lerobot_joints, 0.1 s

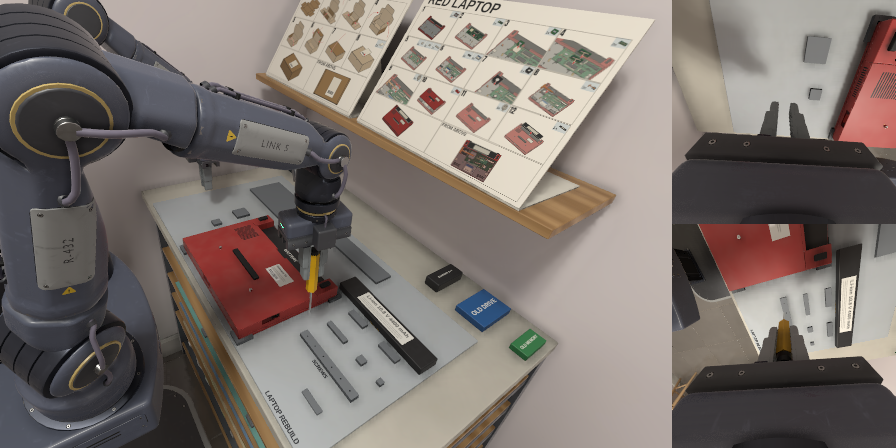R joints -28 13 -25 101 -16 68 -72, 419 -232 193, 1 -1 -100, 99 -14 1, 16. L joints -35 27 -57 107 5 51 -21, 416 310 102, 0 0 -100, 0 -100 0, 15. Torso joints 457. Base. Camera 134 -632 620, 53 64 -55, 81 -58 10
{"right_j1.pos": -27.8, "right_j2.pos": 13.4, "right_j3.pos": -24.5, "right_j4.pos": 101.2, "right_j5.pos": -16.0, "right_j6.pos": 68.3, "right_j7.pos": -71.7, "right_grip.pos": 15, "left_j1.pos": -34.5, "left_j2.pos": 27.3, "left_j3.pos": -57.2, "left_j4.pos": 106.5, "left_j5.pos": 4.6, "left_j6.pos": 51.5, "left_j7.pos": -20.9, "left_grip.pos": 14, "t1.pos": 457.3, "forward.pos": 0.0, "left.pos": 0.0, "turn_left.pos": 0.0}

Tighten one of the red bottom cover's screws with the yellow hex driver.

{"right_j1.pos": -31.1, "right_j2.pos": 15.1, "right_j3.pos": -18.8, "right_j4.pos": 103.0, "right_j5.pos": -15.9, "right_j6.pos": 67.9, "right_j7.pos": -79.7, "right_grip.pos": 0, "left_j1.pos": -32.2, "left_j2.pos": 27.4, "left_j3.pos": -56.9, "left_j4.pos": 105.0, "left_j5.pos": 4.7, "left_j6.pos": 52.0, "left_j7.pos": -22.6, "left_grip.pos": 14, "t1.pos": 457.3, "forward.pos": -0.1, "left.pos": 0.0, "turn_left.pos": 0.0}
